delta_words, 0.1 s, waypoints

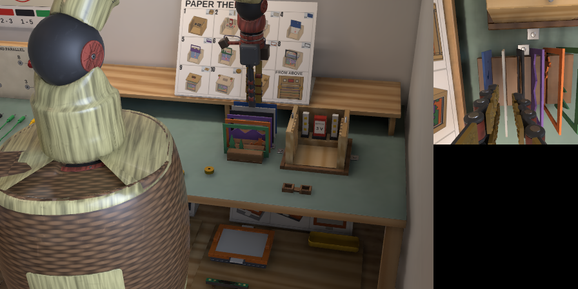R 66 775 1504, 0 100 0, -25 0 -97, 17. Base. Camera 1708, -3 52 85, 100 5 0

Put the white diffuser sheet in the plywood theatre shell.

R down 3 tipaway 0 B500500500
